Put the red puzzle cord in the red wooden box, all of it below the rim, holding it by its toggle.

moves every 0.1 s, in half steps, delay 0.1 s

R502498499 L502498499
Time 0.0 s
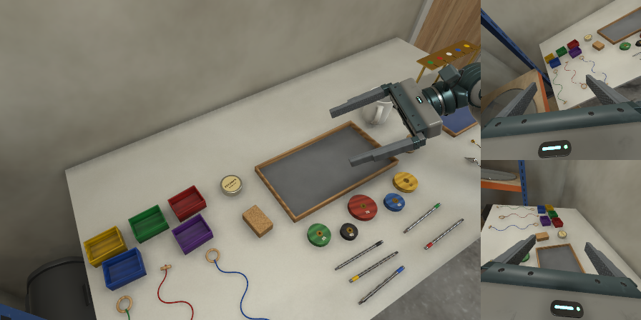C551 R552619360410542494490492599128e671644333 L477601230465560572594523526128e500609112

R502496499 L502496499
R502488499e498490501 L502488499e500490500
R502476499e500478500 L503478498e502480499
R503464498e500466500 L503464498e502468499
R503454498e500456500 L502454496e502456499
R503442498e501446504 L502442496e498446501
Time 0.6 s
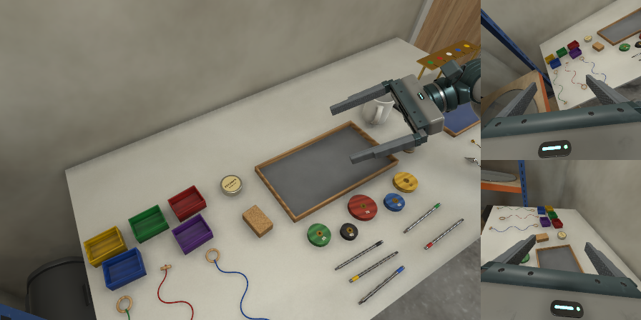C551 R552616360410542494490493599128e671641334 L477599230465560572594523526128e500606112

R500434497e499440508 L500434497e497440502
R500432497e499438508 L502434499e497438502
R502434499e499438506 L502434499e498438501
R502438499e500440503 L502438499e500440500
R503440498e500442500 L503440498e500442500
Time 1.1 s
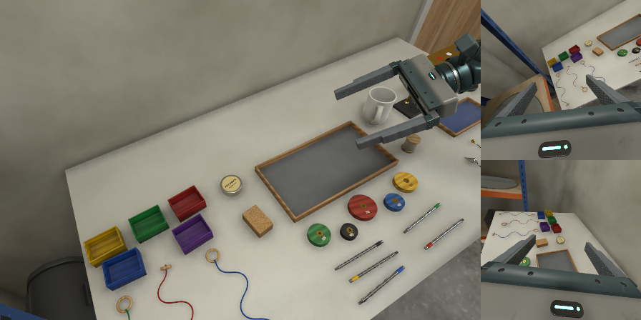C551 R552604360410543494490493599128e671630335 L477587230465560572594523526128e500594112

R503440498e500442500 L503440498e500444500
R503442498e500444500 L502442499e500444500
R502444499e500446500 L502444499e500446500
R502442499e498446501 L502444499e500446500
R502440499e498444501 L502440496e500444500
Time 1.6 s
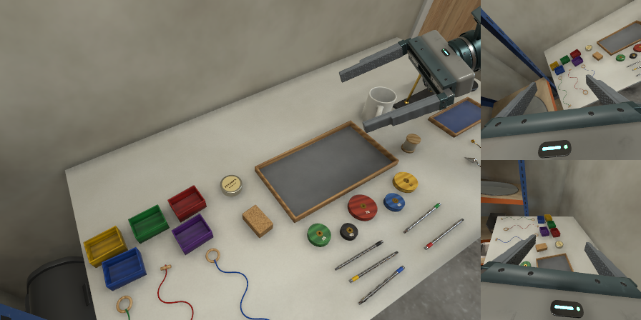C551 R552592360410543494490493599128e671618335 L477575230465560572594523526128e500583112

R500442497e500444500 L502442496e502446499
R502442496e500444500 L503442498e500444500
R502444496e499446498 L502446499e502448499
R503440498e500444500 L502442499e500444500
R502442499e500444500 L502442499e500444500
